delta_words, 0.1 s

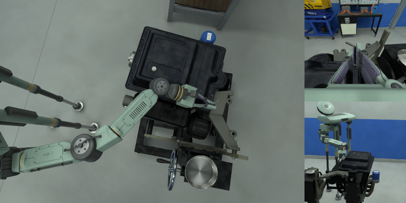R 249 865 132, 91 33 -25, -27 0 -96, 4. Camera 1885, 0 99 17, 100 0 0

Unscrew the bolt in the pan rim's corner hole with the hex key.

R down 3 tipaway 0 close 4
